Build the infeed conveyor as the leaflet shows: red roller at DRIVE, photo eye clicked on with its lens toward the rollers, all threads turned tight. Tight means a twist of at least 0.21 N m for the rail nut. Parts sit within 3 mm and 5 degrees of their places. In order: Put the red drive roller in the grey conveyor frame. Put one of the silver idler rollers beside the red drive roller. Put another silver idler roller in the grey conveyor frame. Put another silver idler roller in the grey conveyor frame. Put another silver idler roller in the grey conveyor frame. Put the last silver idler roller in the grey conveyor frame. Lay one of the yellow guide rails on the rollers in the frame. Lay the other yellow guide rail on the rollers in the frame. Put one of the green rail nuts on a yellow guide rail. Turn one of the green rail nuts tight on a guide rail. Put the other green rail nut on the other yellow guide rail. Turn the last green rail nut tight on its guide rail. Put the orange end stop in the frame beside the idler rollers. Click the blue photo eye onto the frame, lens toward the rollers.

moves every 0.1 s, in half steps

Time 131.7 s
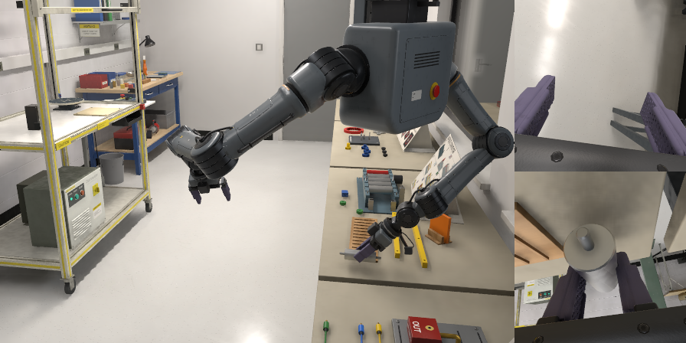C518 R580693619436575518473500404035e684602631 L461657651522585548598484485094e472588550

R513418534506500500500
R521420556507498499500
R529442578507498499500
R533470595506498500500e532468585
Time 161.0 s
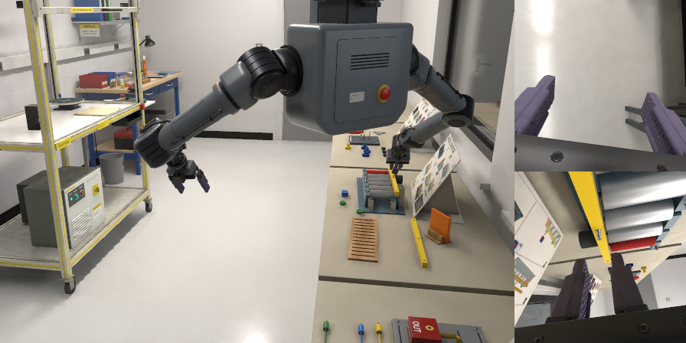C518 R650670780513568572401502517025e668584668 L442657674531585543592484465094e431588573

R499486502
R500496500
R500498500
hold
hold
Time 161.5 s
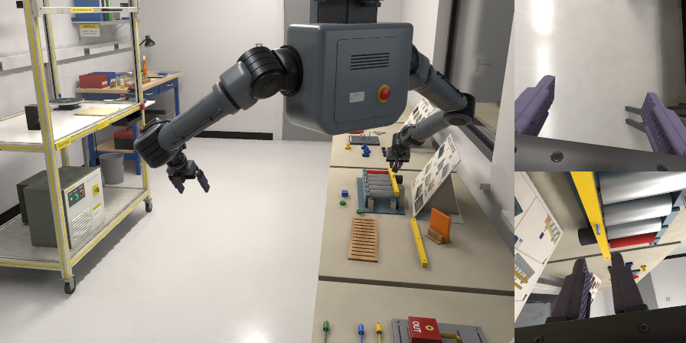C518 R650668780513568572401502517025e668583668 L442657674531585543592484465094e431588572

B502503497
B507510486
B515520472
B523531458
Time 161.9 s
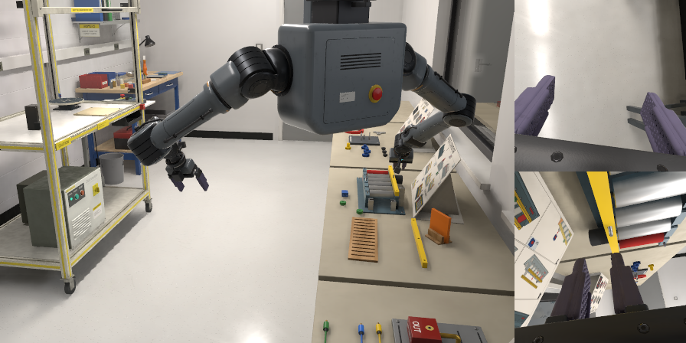C518 R653668776516568571402502521025e666583663 L440658679533585542591484461094e425588578

B530539447
B534544439
B537547435
B537548434
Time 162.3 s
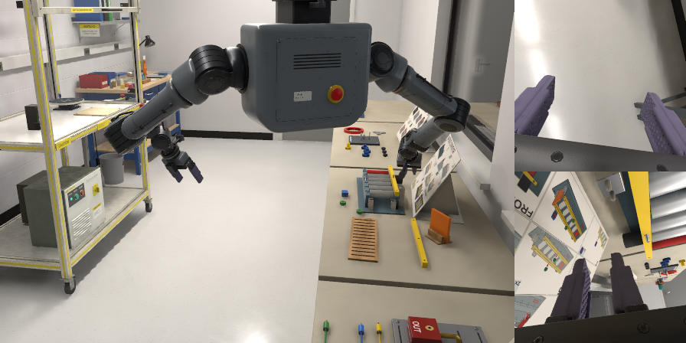C518 R662668756530568567408502540025e654583646 L434657705541585534581484444094e402588605

B536547436
B533542442
B527535451
B520527462
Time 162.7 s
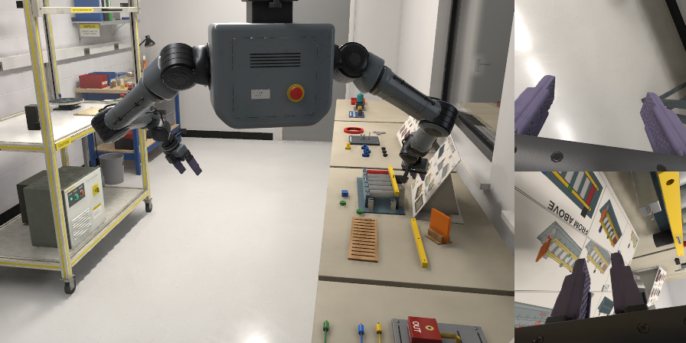C518 R666668740541568561416501555025e639583630 L432657727546585527570484431094e383588635

B513517476
B505507490
hold
hold
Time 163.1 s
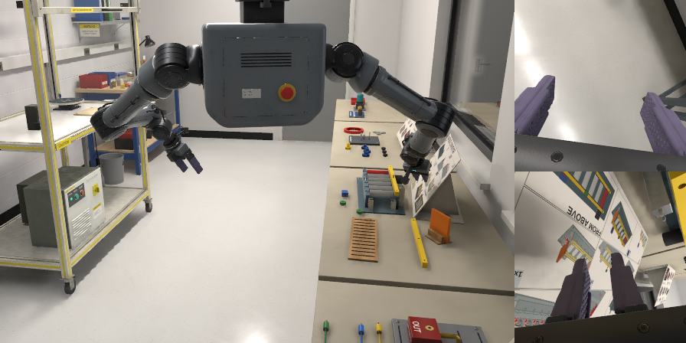C518 R667668736543568559418502558025e635583627 L433657730547585525568484429094e379588643

hold
hold
hold
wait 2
R495498505500498500500
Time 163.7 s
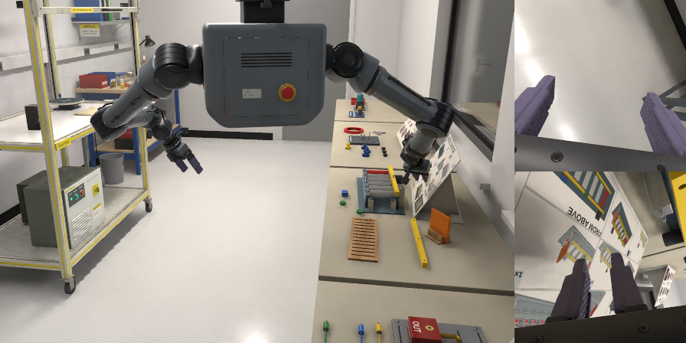C518 R667668736543568559418502557025e635583627 L433657730547585525568484429094e380588643

R487492512502494498500
R477488520503490497500e507486508
R468486524503486497500e511478515
R461480528505482495500e513474515
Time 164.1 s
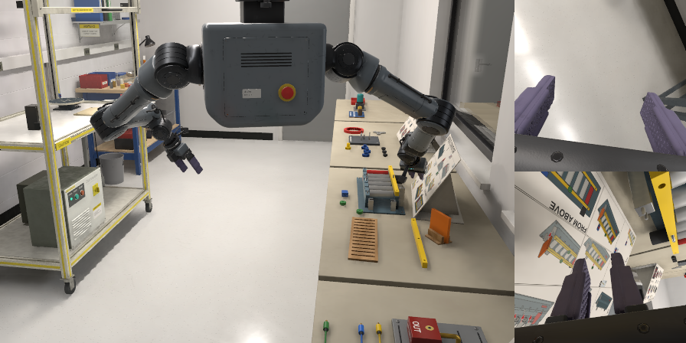C518 R662666740540566564414502552025e636580629 L432657730547585525568484429094e380588643

R451480528505478495500e515470518
R441480524505476495500e516466522
R438478521503474495500e516462520
R434480512503470495500e516456520
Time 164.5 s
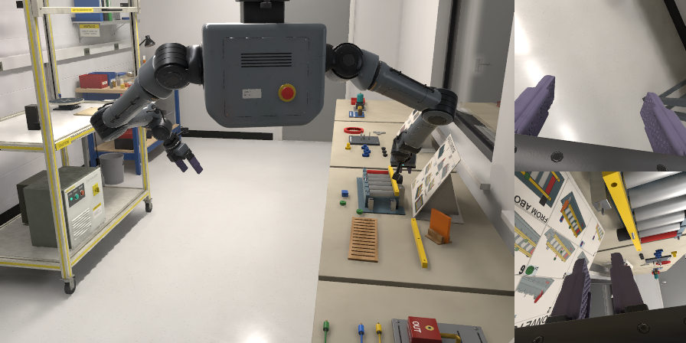C518 R650661745530562572407505535025e639573633 L433657730547585525568484429094e380588643

R432482501503470497500e516450520
R436486486501470496500e517444518
R441488471498470498500e515442514
R450490456498470500500e515432516
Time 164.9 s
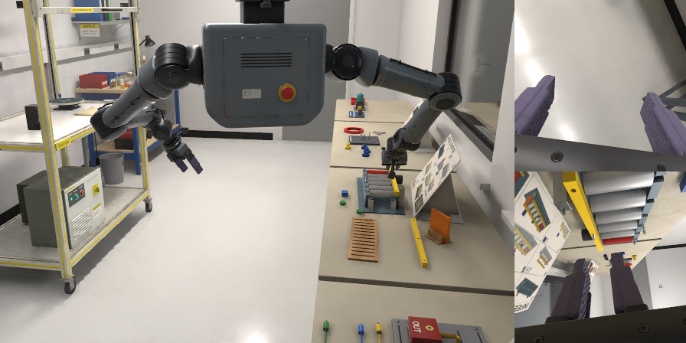C518 R635658742515561578401507513025e643561637 L432657730547585525568484429094e380588643

R460490442496472499500e513426515
R471488426494476499500
R482486412492480500500
R495484403489484502500e505422497 Le502500500
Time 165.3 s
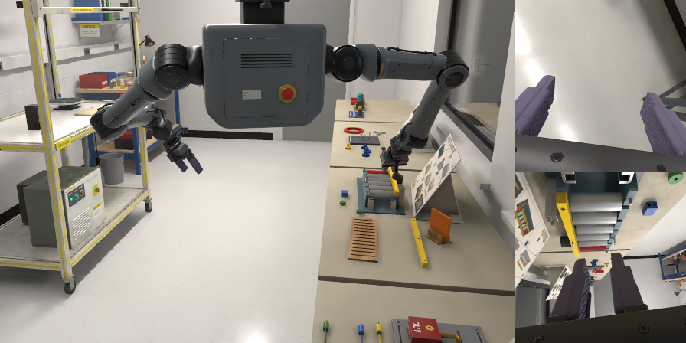C518 R629655726501565576400508495025e645544639 L432657730547585525568484429094e379589643

R506476399491488504500e502420490
R515468395491494504500e497424487
R523464388491498504500e493422484
R526458391491502504500e490424481
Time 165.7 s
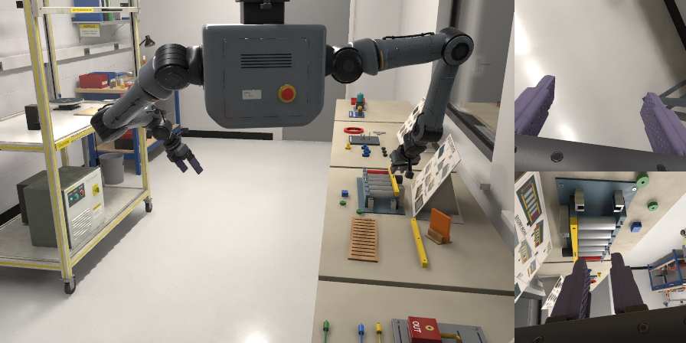C518 R632648703495570571401505489025e644527636 L433658730547585525568484429094e380589643

R527450395493506503500e488426479
R526446401495510503500e485432476
R525444405497512503500e482434469
R521442414499514504500e480440469
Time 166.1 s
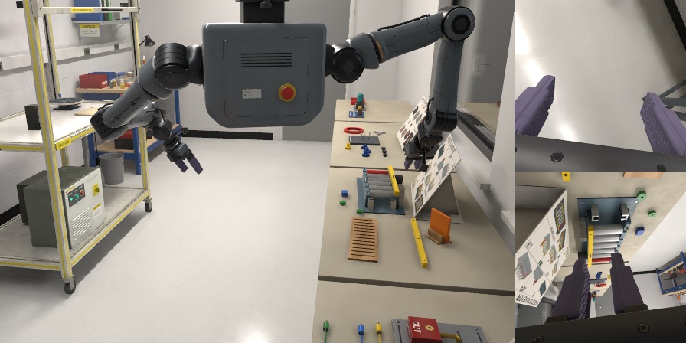C518 R637638683498573568400502495025e641511631 L432657730547585525568484429094e380589643

R517442422500516502500e479446473
R515446432502516502500e480452477
R511450441504516501500e481460473
R509456451504514501500e481464473
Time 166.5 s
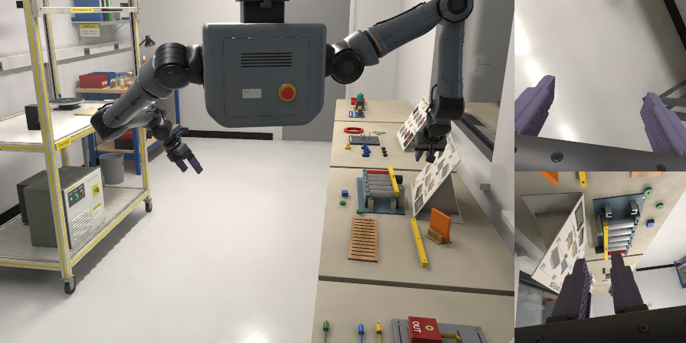C518 R641625666505573568400501507025e636500625 L432657730547585525568484429094e380588643

R507462461504512501500e484472478
R505468468502510500500e485476482
R503476476502508500500
R503482484502506500500
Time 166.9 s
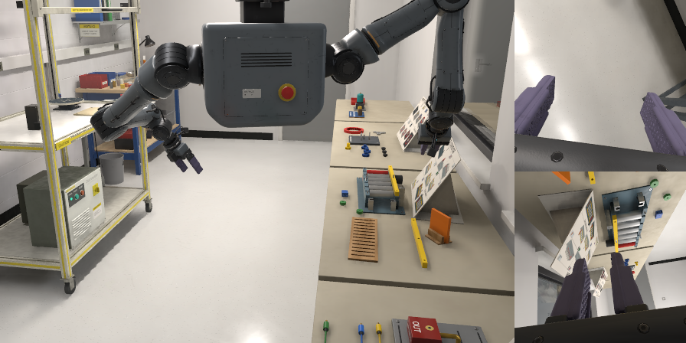C518 R642616657512571569401500517025e633494621 L432657730547585525568484429094e380588643

R502490492502504500500
hold
R500500500
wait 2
R500502500
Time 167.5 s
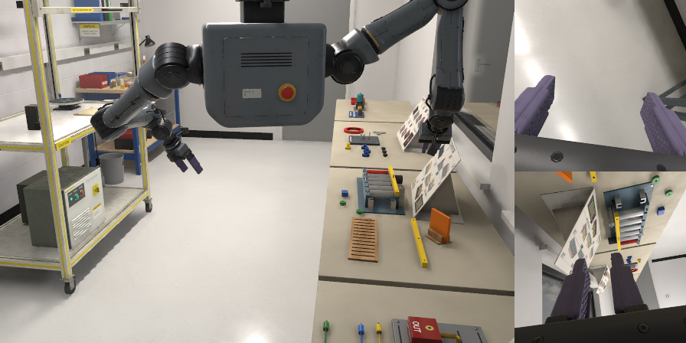C518 R643615656513571570402500519025e633493620 L433657730547585525568484429094e380588643

R500508500e498506498 L500506500e498506500
R500516500e498516500 L500518500e498516500
R500526500e498526500 L500528500e500528500
R500538500e500536500 L500536502e500536500
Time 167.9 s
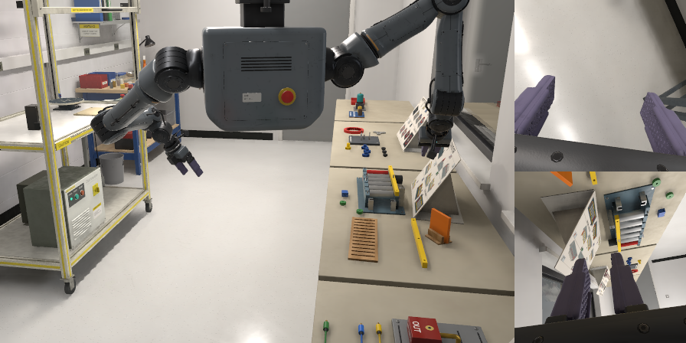C518 R642619656513571570402500519025e633497620 L433661730547585525568484429094e380592643

R500548500e504548501 L500548500e502544500
R500552500e506552499 L500552500e502546498
R500546500e502546498 L500546500e500542500
R500544500e500544500 L500544500e500542500
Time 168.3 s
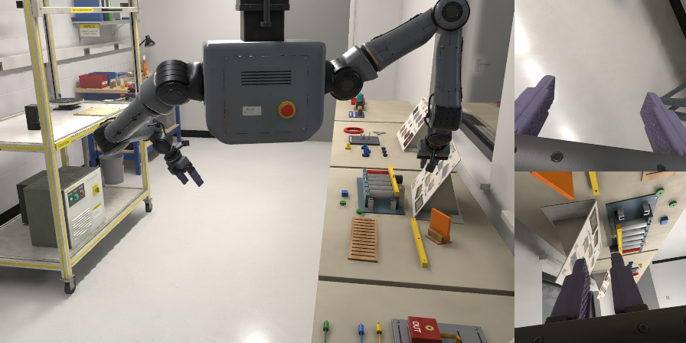C518 R643630656513571570402500519025e634508620 L433672730547585525568484429094e380601643

R498542500e500542500 L500542500e500544500
R500542500e500542500 L500542500e500542500
R500542500e500542500 L500542500e500542500
R500542500e500542500 L500542500e500542500
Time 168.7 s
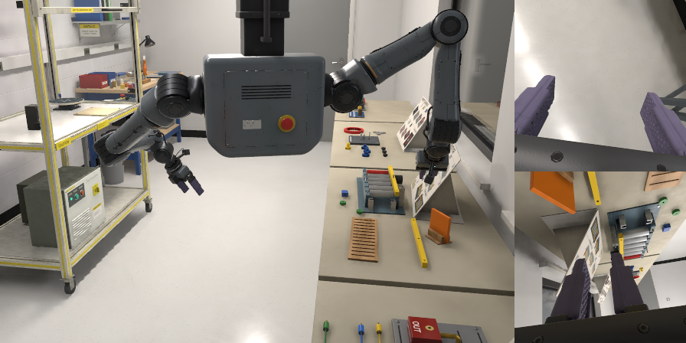C518 R643639656513571570402500519025e634517620 L433681730547585525568484429094e380611643

R500542500e500542500 L500542500e500542500
R500542500e500540500 L500542500e500542500
R500540500e500540500 L500540500e500542500
R500538500e498538502 L500538500e500540500
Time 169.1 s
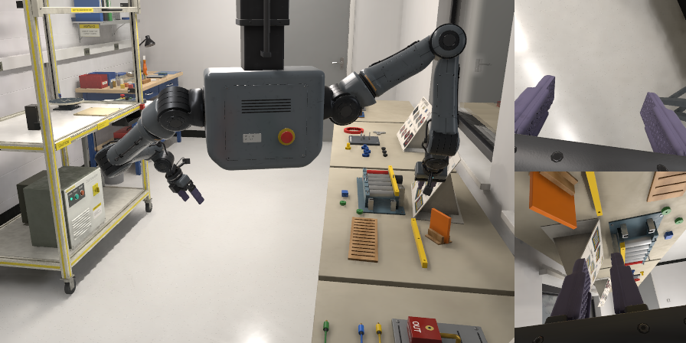C518 R643648656513571570402500519025e634526620 L433690730547585525568484429094e380620643

R500540500e498538502 L500540500e500540500
R500542500e500542500 L500542500e500542500
R500540500e500540500 L500540500e500542500
R500540500e498538500 L500540500e500540500
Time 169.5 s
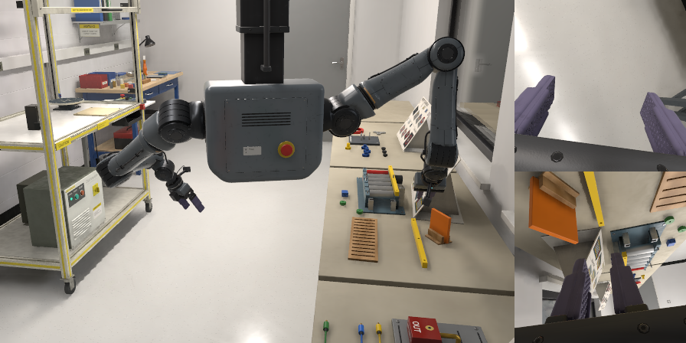C518 R643657656513571570402500519025e634535620 L433699730547585525568484429094e380629643

R500534500e496534501 L500534500e498540500
R500524500e492524500 L500524500e496534499
R500512500 L500512500
R500504500
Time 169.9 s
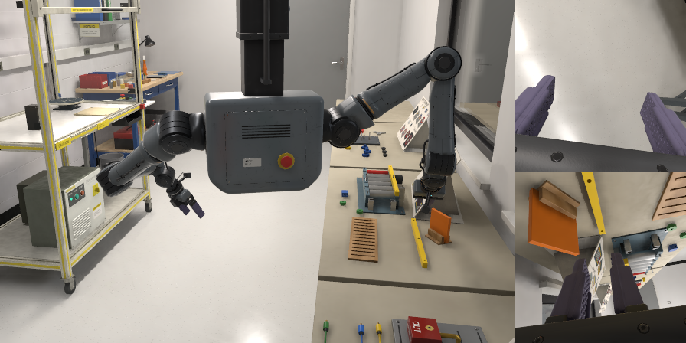C518 R642663656513571570402500519025e632541620 L433705730547585525568484429094e379636643

hold
hold
hold
hold
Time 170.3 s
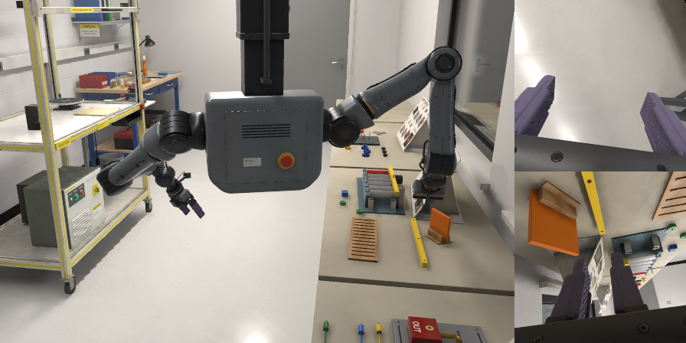C518 R642663656513571570402500519025e633541620 L433705730547585525568484429094e380636643

R500524500500500498511
R500548498502500498500
R498572498506500499500
R501588496506500499500
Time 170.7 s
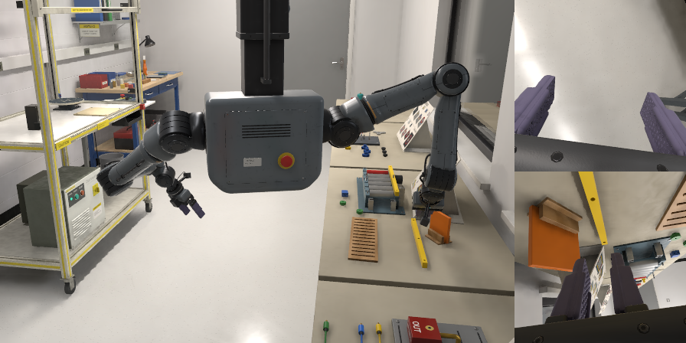C518 R643675656513568572402500518026e639552619 L433705730547585525568484429094e380636643

R498586498504500499500
R498574500504500499500
R500554498504500499500
R500534498
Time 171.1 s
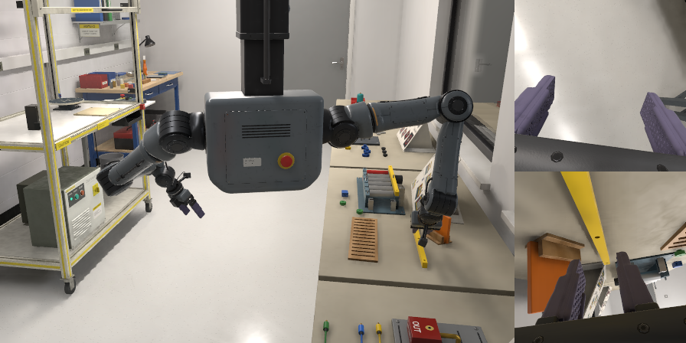C518 R642689655513566574402500518036e645573623 L433705730547585525568484429094e380636643

R500516498
hold
hold
R503510513500502498500
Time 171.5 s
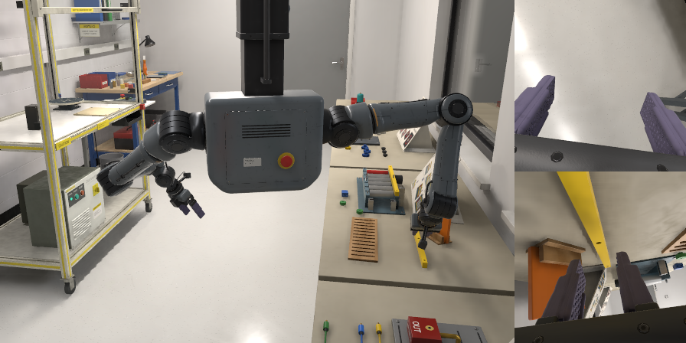C518 R643691655514566574402500518036e646576624 L433705730547585525568484429094e380636643

R507522526
R507532532e502528517
R507534532e502534521
R504530528
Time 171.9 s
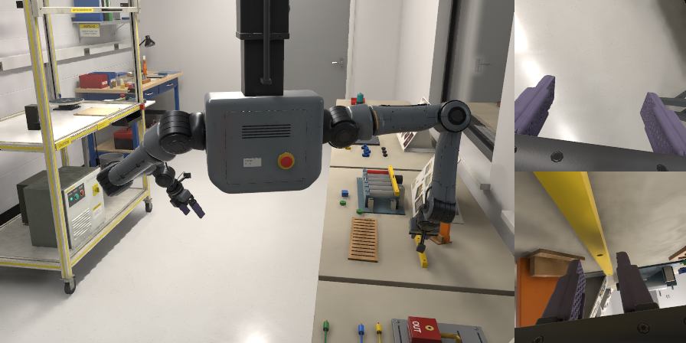C518 R644697662515566574402501519036e646581627 L433705730547585525568484429094e380636643

R504524521
R504518517
R503514513
R503508507
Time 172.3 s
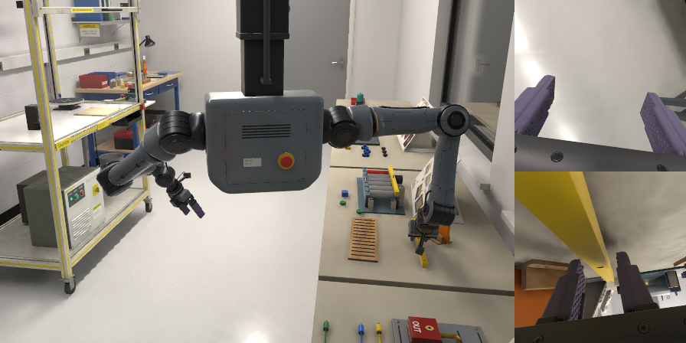C518 R645701666515566574402501519036e646584629 L433705730547585525568484429094e380636643

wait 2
R498500500500500500464
hold
R500500500
hold
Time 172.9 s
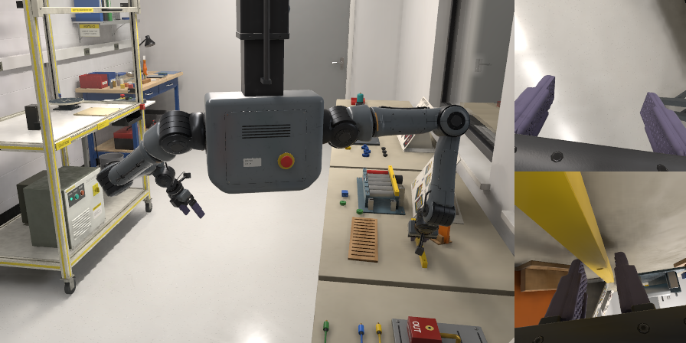C518 R645701666515566574402501519025e646585629 L433705730547585525568484429094e380636643

hold
hold
hold
hold
R500478500
